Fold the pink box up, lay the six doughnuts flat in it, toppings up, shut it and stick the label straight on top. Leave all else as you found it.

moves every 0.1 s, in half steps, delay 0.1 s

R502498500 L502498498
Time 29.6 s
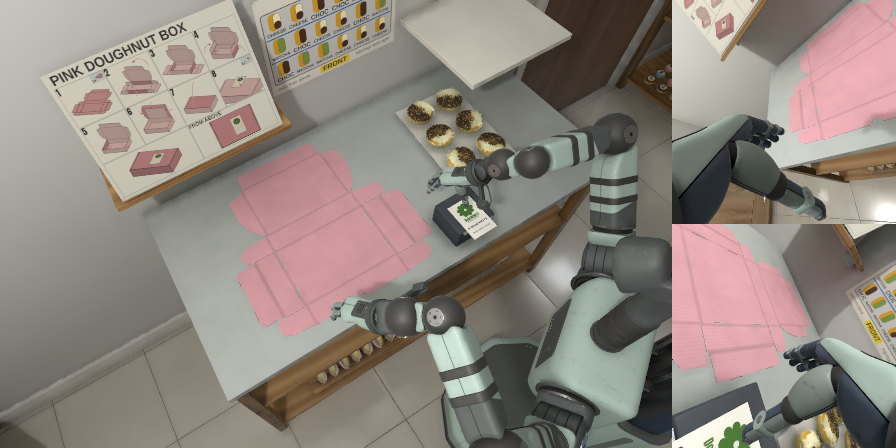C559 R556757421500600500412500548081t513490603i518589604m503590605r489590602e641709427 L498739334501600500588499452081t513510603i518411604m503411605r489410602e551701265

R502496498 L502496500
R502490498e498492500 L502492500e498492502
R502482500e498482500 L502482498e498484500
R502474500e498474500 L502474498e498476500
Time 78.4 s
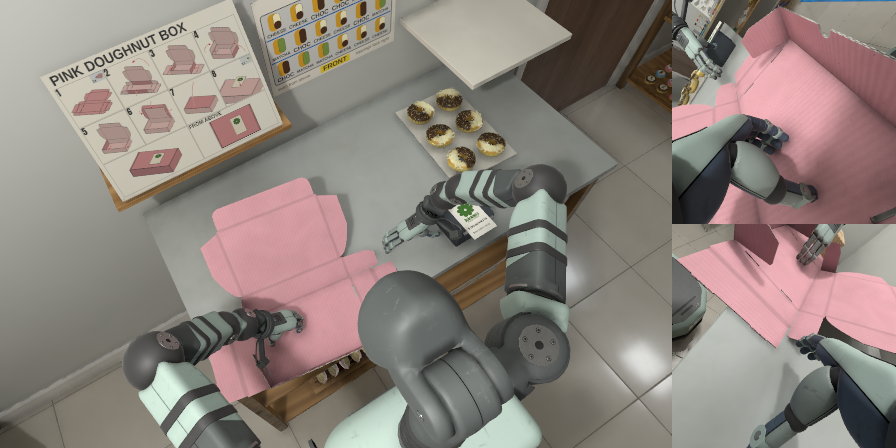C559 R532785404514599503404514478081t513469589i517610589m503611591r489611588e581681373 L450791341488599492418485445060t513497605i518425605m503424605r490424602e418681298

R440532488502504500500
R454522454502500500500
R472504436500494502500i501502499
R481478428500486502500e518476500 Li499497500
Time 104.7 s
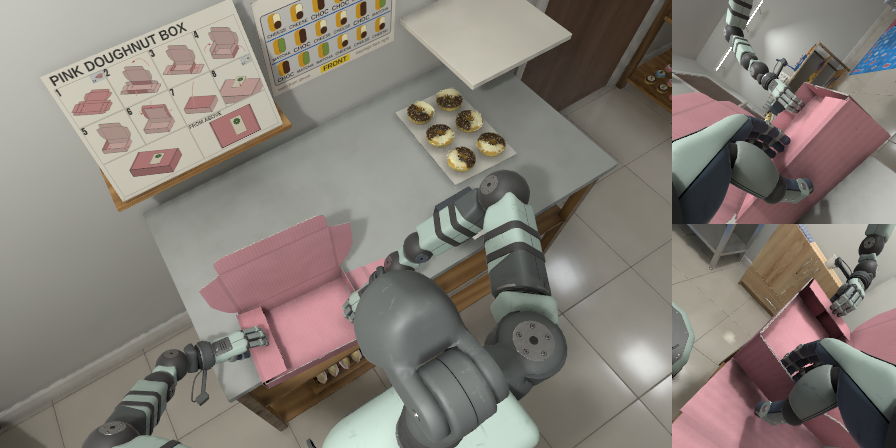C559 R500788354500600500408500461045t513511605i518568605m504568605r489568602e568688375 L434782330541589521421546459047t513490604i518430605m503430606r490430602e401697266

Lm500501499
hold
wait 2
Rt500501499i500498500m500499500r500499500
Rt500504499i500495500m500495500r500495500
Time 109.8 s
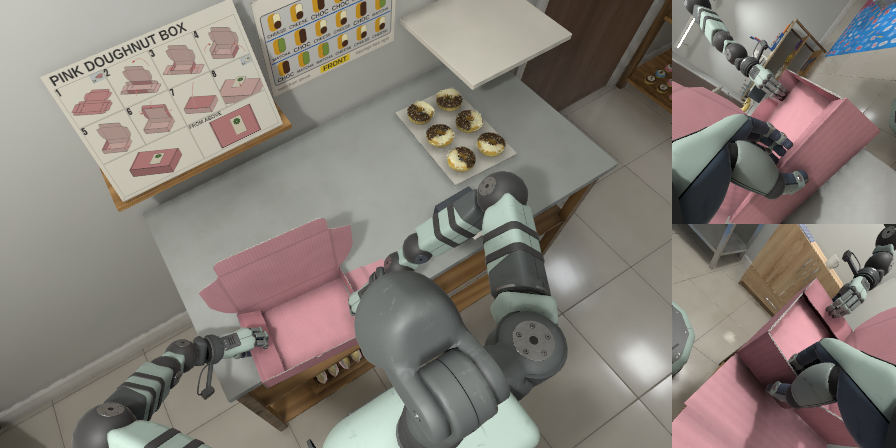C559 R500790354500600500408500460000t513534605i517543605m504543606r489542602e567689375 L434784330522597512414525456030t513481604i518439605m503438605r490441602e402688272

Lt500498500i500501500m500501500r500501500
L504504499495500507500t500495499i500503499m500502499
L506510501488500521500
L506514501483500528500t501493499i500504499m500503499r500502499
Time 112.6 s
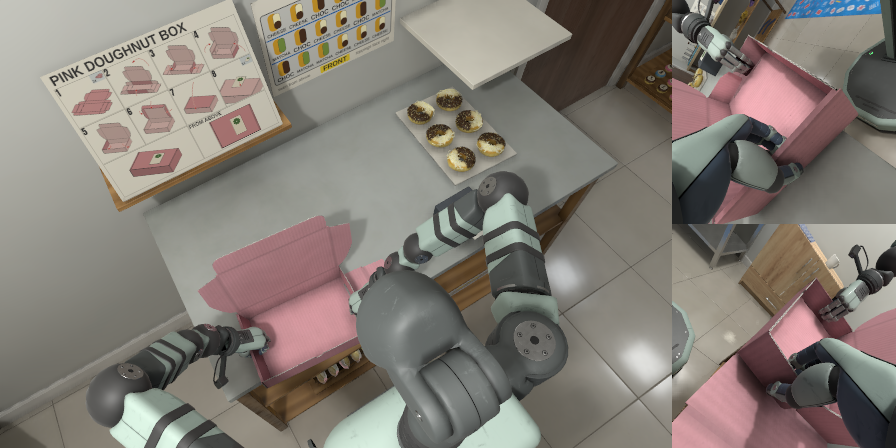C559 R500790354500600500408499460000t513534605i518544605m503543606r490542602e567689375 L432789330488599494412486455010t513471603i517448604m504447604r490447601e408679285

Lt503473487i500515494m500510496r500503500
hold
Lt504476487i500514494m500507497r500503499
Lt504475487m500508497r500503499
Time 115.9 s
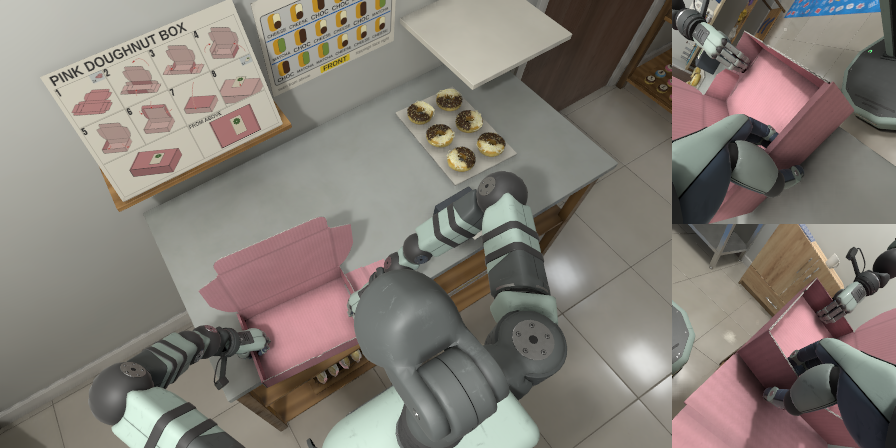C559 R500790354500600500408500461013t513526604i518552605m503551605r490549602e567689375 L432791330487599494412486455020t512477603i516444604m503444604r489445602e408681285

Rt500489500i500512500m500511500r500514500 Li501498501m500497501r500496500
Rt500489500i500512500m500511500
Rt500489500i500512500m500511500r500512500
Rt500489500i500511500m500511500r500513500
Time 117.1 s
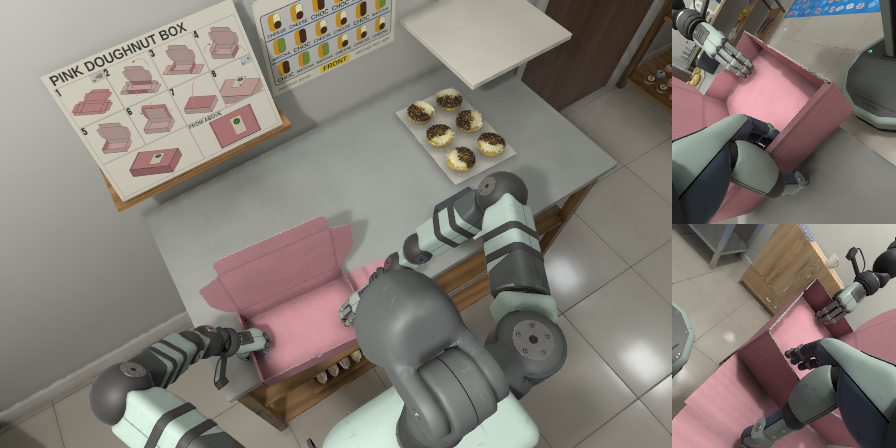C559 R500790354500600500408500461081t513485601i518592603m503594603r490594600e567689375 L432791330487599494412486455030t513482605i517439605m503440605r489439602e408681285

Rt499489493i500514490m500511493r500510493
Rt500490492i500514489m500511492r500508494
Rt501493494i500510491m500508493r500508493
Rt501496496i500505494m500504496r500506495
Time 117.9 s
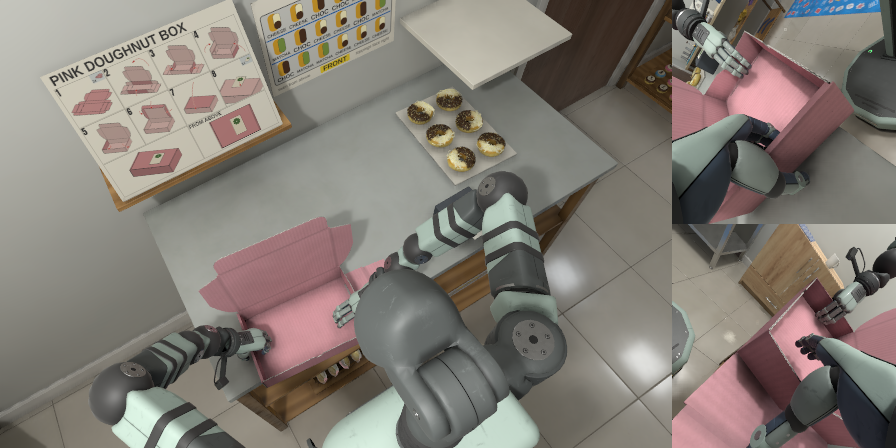C559 R500790354500600500408500461081t513469590i518610590m503610591r489611588e567689375 L432791330488599494412486455030t513482605i517439605m503440605r489439602e408681285

R507414486 L499436504
R514410487 L501422506
R530428496 L519432514
R555458511e566474482 L551458528498498500500
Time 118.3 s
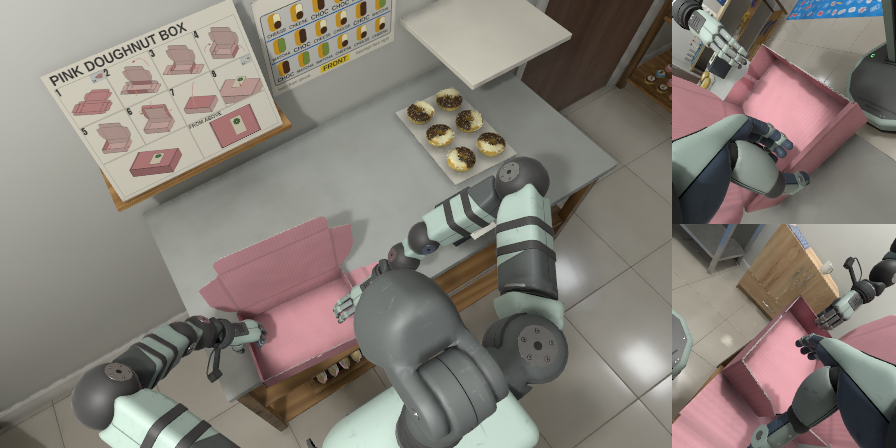C559 R502772352499600500408499461081t513469589i518610590m503610591r489611588e574677374 L432777331487599494412486455030t513482605i517440605m503440605r489439602e408671283

R577484525e583492477 L576480541496494503500
R591500534e586504470 L589492547497494505500
R597508535e584508464 L584508540498496502500
R597510533500502500500e581512459 L565530529500496502500
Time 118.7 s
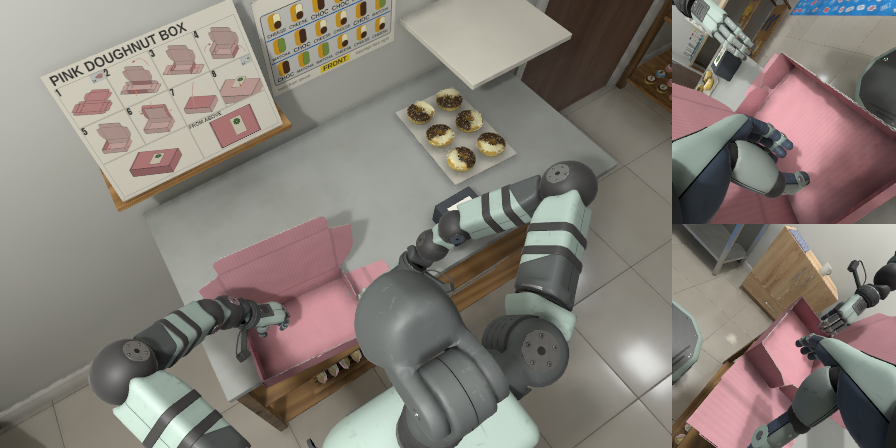C559 R519769358499600500408499461081t513469589i518610590m503610591r489611588e591674369 L448773340486599492414483452030t513482605i517440605m503440605r489439602e414667290

R591520526500506500500e573518458 L538554517
R583534517498510502500e565530458 L513576505
R577550508497514507500 L500576498
R574564503498518509500 L497558496500500500500
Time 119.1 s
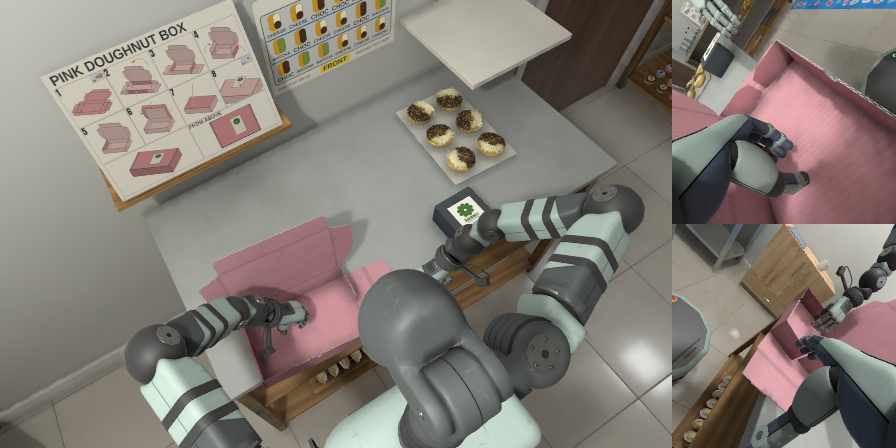C559 R539775363497600499406497466081t513469589i518610590m503610591r489611588e609679359 L456787344485598491415483451030t513482605i517440605m503440605r489439602e420677299

R571572497498520509500 L500534498
R565576497498518509500
R545578499498514509500 Li500496501m500498501
R516580501498508509500 L495510495m500497501
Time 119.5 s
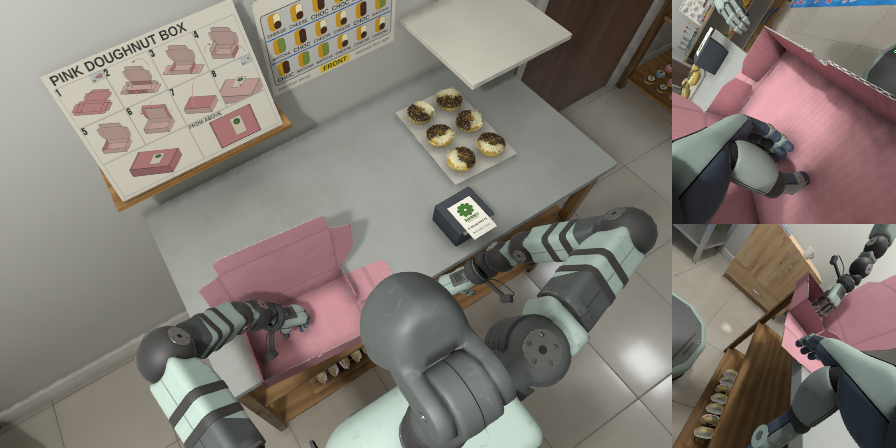C559 R555794363489599497403488480081t513469589i518610590m503610591r489611588e614688355 L456792344485599492415483451028t513482605i517443604m503442605r489439602e421683301

R493574495500502508500 Li501494502m500496501
R479560488500500508500
R470540482 L494510493i500493502
R459516478500500502500 Li500492501m500496501
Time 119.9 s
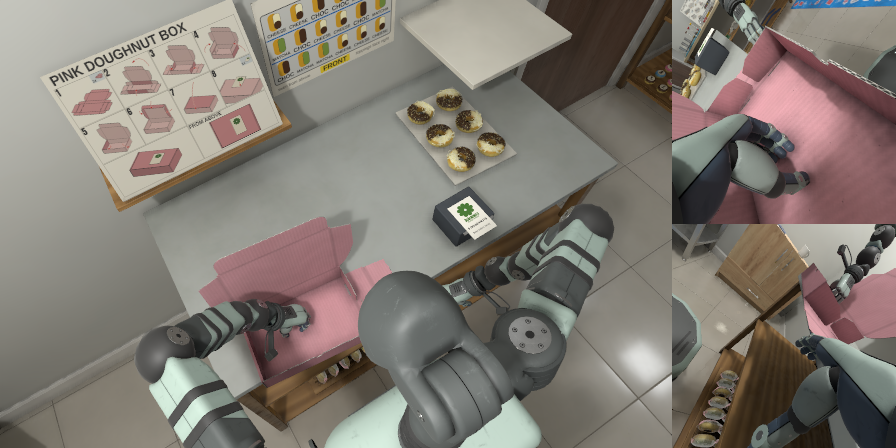C559 R552807362483599496403483481081t513469589i518610590m503610591r489611588e605697361 L456792344486599492415484451028t513482605i518443605m503441605r489439602e421683301

R457488478502500502500 Li500491501m500496501
R468462484507502503500 Li500490501m500496501
R475448489511500502500e532466485 Li500490502m500496502
R475446489511496502500 Li500490502m500496502
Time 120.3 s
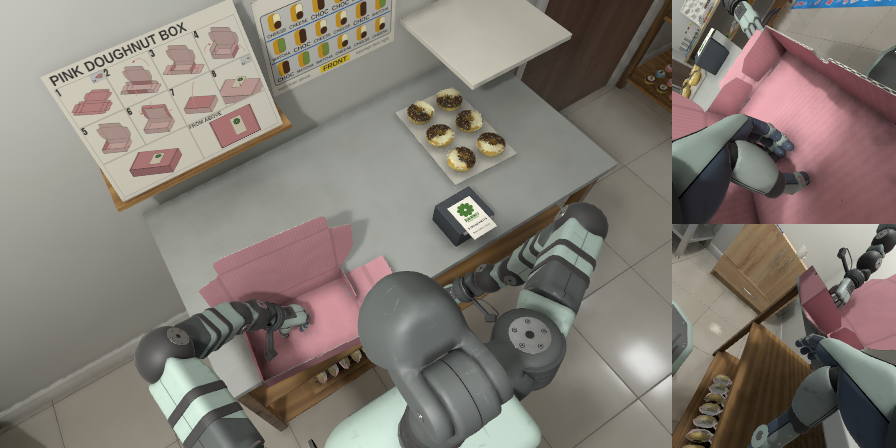C559 R544803359482598500403482481081t513469589i518610590m503610591r489611588e603697362 L456792344486599492415484451029t513482605i518442604m503440604r489439602e421683301

R469448488511494502500 Li499489502
R461454488506490501500m501501499
R457466501504486501500 Li499488502
R458482525502486500500
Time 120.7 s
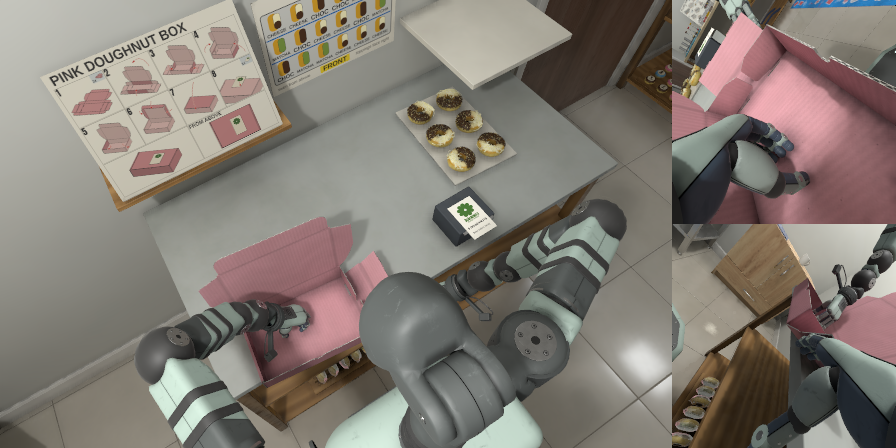C559 R537792357481598505405483474081t513469589i518610590m503610591r489611588e607691360 L456792344486599492415484451030t513482605i518442605m503439605r489439602e421683301

R463492547500488498500
R467496558500490498500 Li500487501
R468498562502490498500
R468498562502490498500 Li500486501
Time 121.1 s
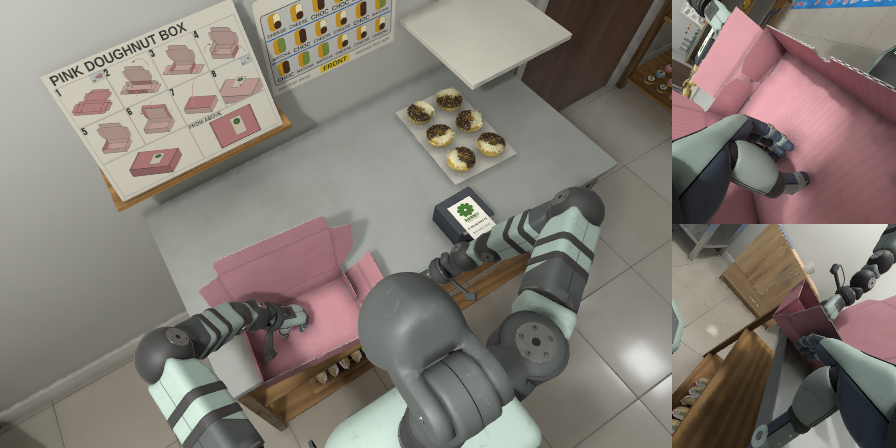C559 R528791369481598504408484465081t513469589i518610590m504611591r489611588e596689367 L456792344486599492414484451030t513482605i518442605m503439605r489439602e421683301

R471496549500492500500m499501500
R484498524500496500500 Li500485501
Rm499500500
Li499484501
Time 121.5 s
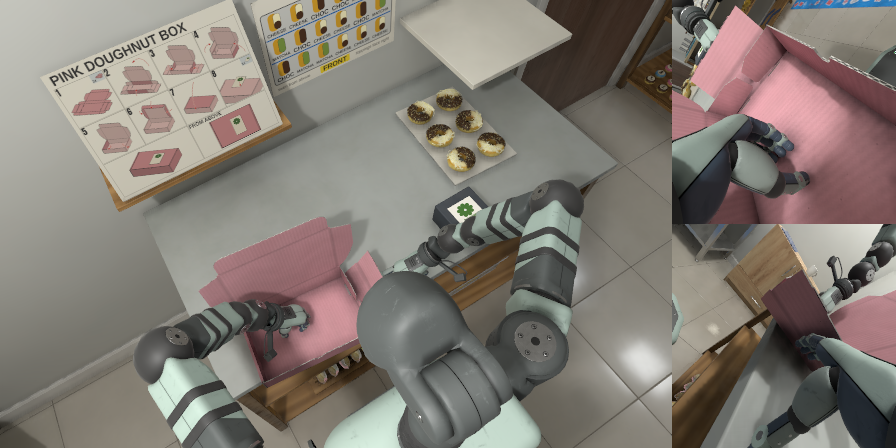C559 R525790376481598503409484461081t513469589i518610590m503611591r489611588e591689370 L455792344486599492414484451030t513482605i518441605m503439605r489439602e421683301

hold
hold
R498498500498500498500t500501501i500498501m500499501r500499501 L499510494i500483501m500498502
R495498503495498497500t500504505i500495504m500495504r500495504 Li500483500
R490498500495498497500t500508507i500492507m500492507r500492507 L499510496
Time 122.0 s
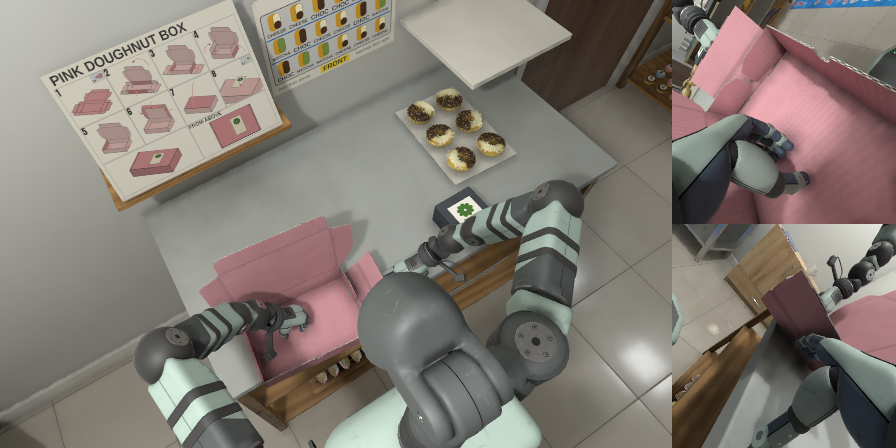C559 R525790376482598503409484461081t513469589i518610590m503610591r489611588e591689370 L455791344486599492415484451031t513482605i517440605m503438606r489439602e421683300

R489498494496498499500t500510508i500490508m500490508r500490508
R486498493496498499500t500509506i500489508m500489507r500489508 Lm500498501
R486498493496500499500i500489507m500489507r500489507 Li500489501
R486496493494500499500t500504502i500489506m500489505r500489505 Li500490501
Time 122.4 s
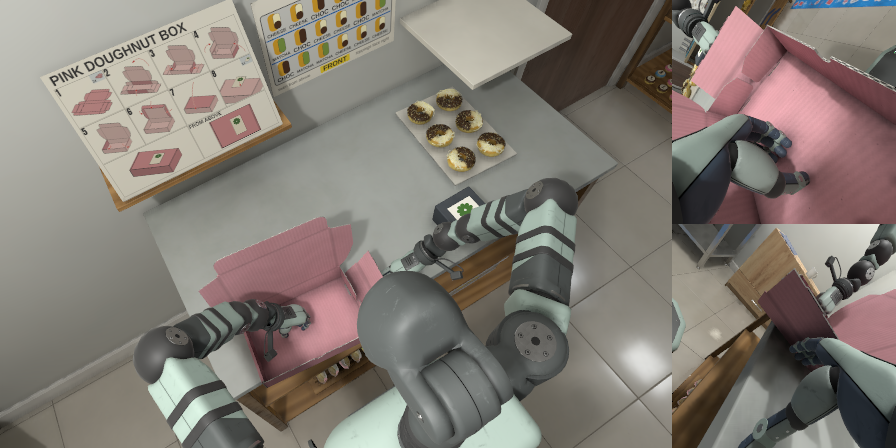C559 R523790375483598499410484461081t512479598i517599599m503599600r490600597e588689371 L456791344486599492415484451033t513482605i517436605m504439606r489439602e421683301

R484496491494498499500t500505502i500489504m500489503r500489503 Li500492501m500498500
R482494492494498501500t500506503i500488502m500489501r500489501 Li500493501
R480492490493500504500t500507504i500490501m500490500r500490501 Li500494501
R477490488495500505500t500507503i500492500m500490500r500490500 Li500494501m500500499
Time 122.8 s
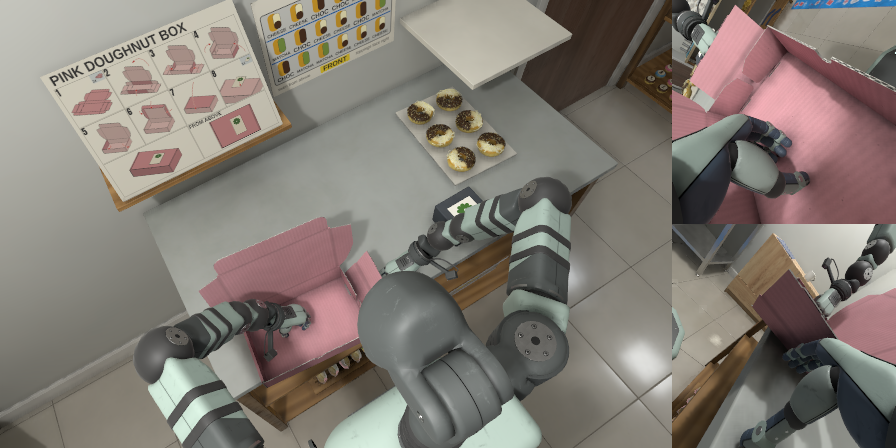C559 R519789374483598494410482461081t513486601i517584605m503584605r490585602e586689372 L456791344486599492414484451033t513482605i518435605m504438606r489439602e421683301

R473488487497500505500t500509502i500491500m500490500r500490500e498504500 Li500495501m500501500
R469484486497500507500t500510501i500490500m500490500r500489500 Lm500502500
R468480484496500509500t500510501i500489500m500490500r500489500 Li500495501m500501500
R475470487493500516500t500510500i500495500m500495500r500495500 Li500496501
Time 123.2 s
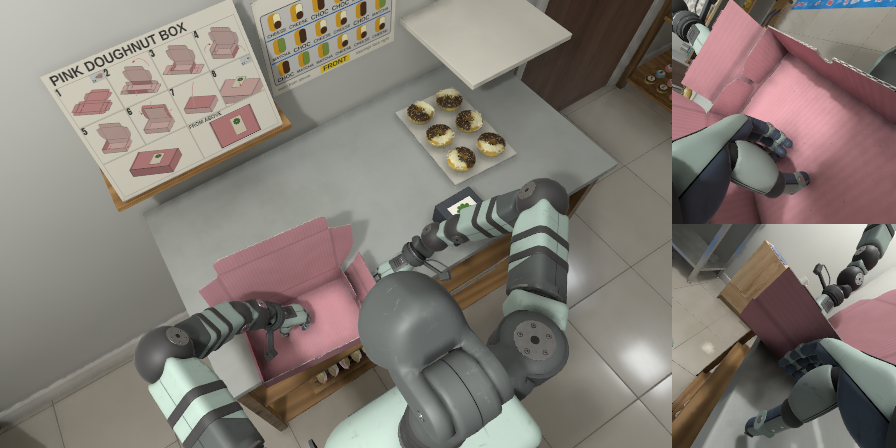C559 R514787371478597491411476462062t513496604i517572605m503571605r490572602e585690372 L456791344486599492414484451032t513482605i518437606m504438606r489439602e421683301

R484462491489500525500t500510500i500495500m500497500r500496500
R484462491486500531500t500511500 Li500497501
R477468488487500533500t500501500i500499500m500499500r500498500 Li500497500
R471482488486500531500t500506500i500495500m500498500 Li500497500
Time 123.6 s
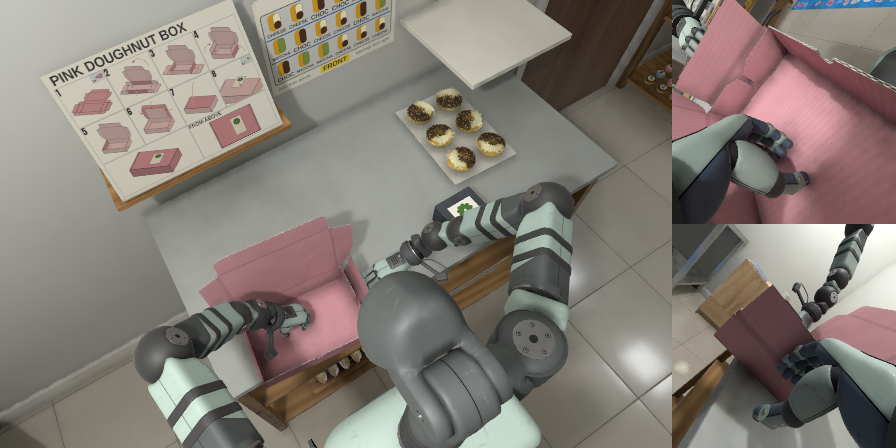C559 R509779369462591483417458464043t512509605i517565605m503564605r490565602e588693370 L456791344486599492414484451032t513482605i518437606m504439606r489439602e421683301

R466494485488500529500t501512499i500492499m500497499 Li500498500
R465502481490500522500t501517498i500490499m500496499
R468506482493500516500t500501500i500503500m500503500
R470508484m500505501 Li500499500
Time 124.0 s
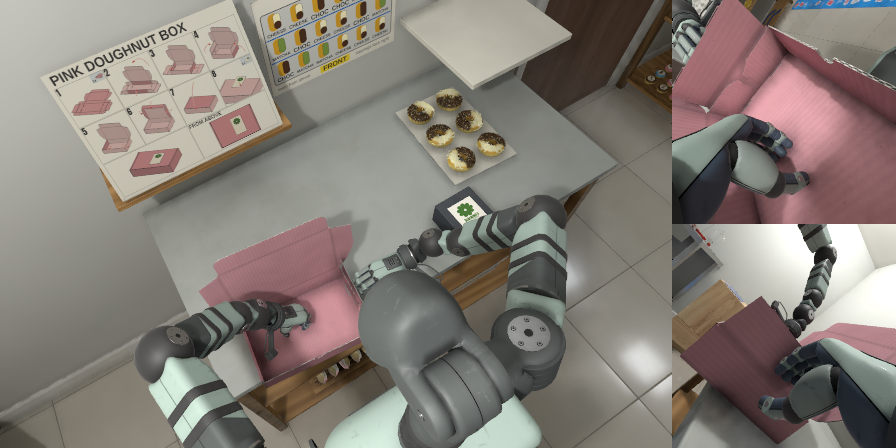C559 R502777366444579475428438469026t513520604i517557605m503560604r490565602e587702369 L456791345486599492414484451032t513482605i518437606m504439606r489439602e421683301

R474508485m500506501
R477508486503500493500i500506501m500506501 Li500498501
R479510488505500487500i501507501 Li500496501
R484510491508500482500t500499500i501507501m500504501
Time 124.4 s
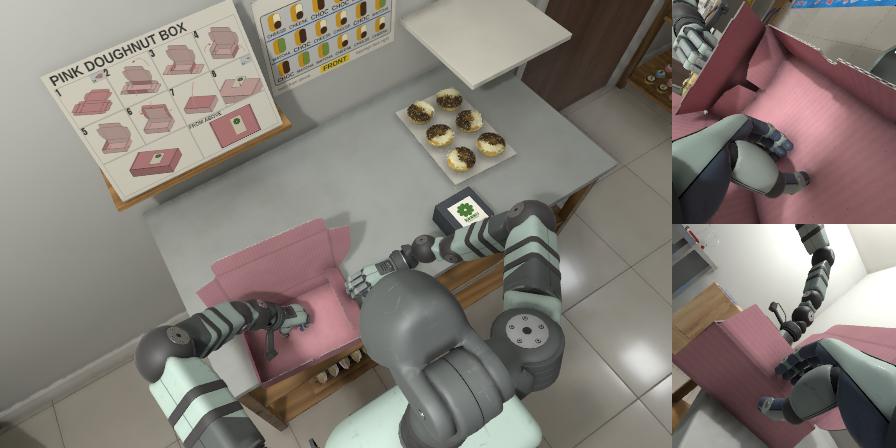C559 R497778363442577475429436469033t513516604i517559604m503563605r490565602e583705370 L456792344486599492415484451029t513482605i517442605m504441605r489439602e421683301

R491510494510500480500i501507501m500501501 Li500494501
R495508495510500478500i500505501m500498500 Li500493501
R495508495510500478500i500499500e488474509 Lm499498501
R495508495511500475500m500498500e485478507 Li500493502
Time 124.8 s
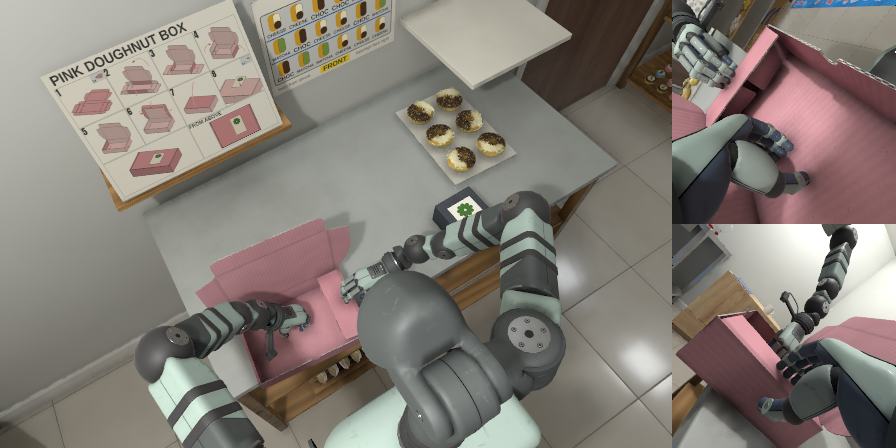C559 R494780362453586480421449466039t513515604i518567606m503566605r490565602e580700372 L456792344486599492415484451029t513482605i517442605m504440605r489439602e421683301

R495508497511500473500i500497499m500498500e479474508 Li500492502
R495510497513500473500i500498500e469472510 Lm500498501
R497512496513500473500m500498500 Li501491501m500498500
R500508500508500480500
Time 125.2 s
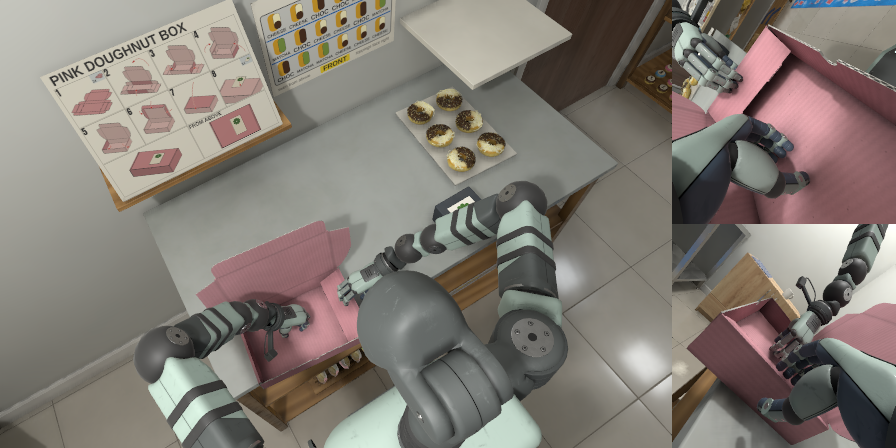C559 R494782362470594487413467462037t513515604i518564605m503565605r490565602e576694374 L456792344486599492415484451029t513482605i517442605m503440605r489439602e421683301

Rm500497500 Li501491501m500498500
Ri499499500 Li501491501
Li501491501
Rm500497500 Li501490501
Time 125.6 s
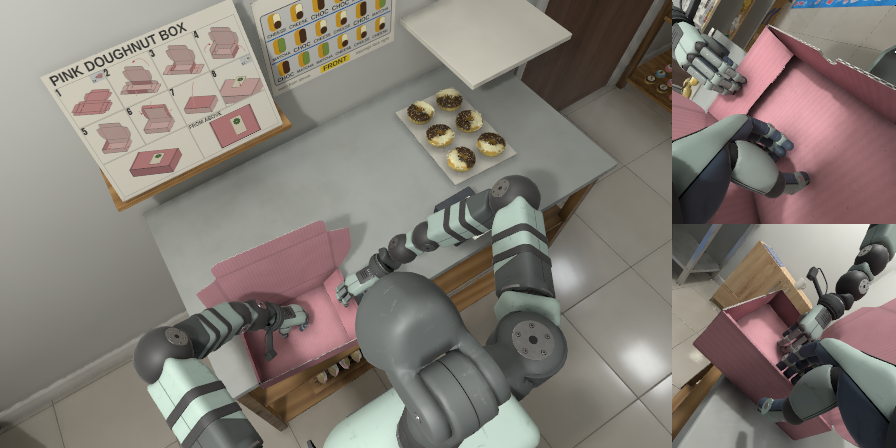C559 R494783362478597491411476461037t513515604i518565605m503565605r490565602e573691375 L455792344486599492415484451030t513482605i518441605m503439605r489439602e421683301

R502504500500500498500t500502500m500499500r500498500
R500508498505500487500t500505500r500495500
R498514498511500473500i501500500m501500500
R500516500513500467500t500504500m501500500r500501500 Li501489501
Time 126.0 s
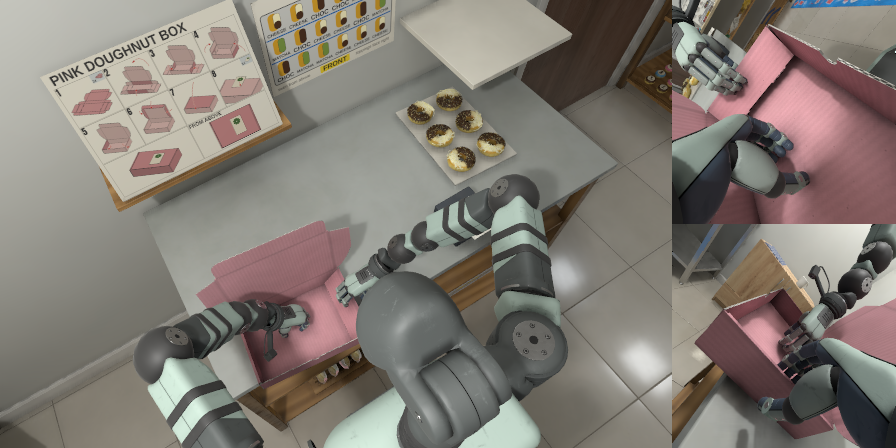C559 R494783362482598492410480461036t513517604i517565605m503565605r490563602e572690375 L455792344486599492415484450030t513482605i518441605m503439605r489439602e421683301

R502516502514500469500t500504500m499500500 Lm500500501
R504514501513502473500t500504500m499500500r500501500
R504514501510502478500t500504500i499499500
R505512503507500484500t500504500
